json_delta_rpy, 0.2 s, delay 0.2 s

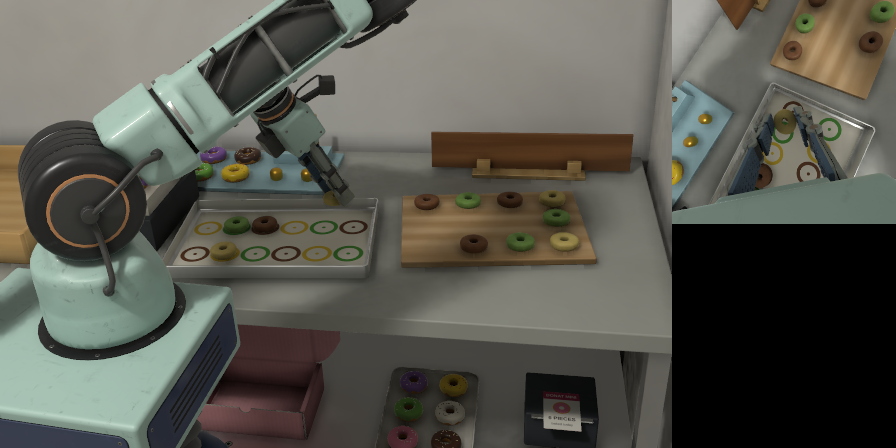R 560 -82 80, 36 -31 -88, -66 -75 -1, 37. Camera -559 -437 664, 83 27 -49, 26 -96 -8

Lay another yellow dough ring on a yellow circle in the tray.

{"arm": {"position": {"x": -3.0, "y": 22.1, "z": -10.3}}}
